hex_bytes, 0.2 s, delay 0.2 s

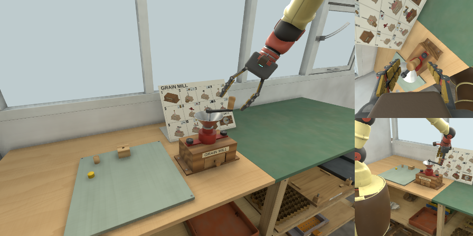R 218 189 631, -49 86 14, 76 50 -41, 82. Base. Camera 428, -1 38 92, 100 2 0

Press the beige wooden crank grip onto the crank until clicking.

802823830B9F7FF7FB61D800800800
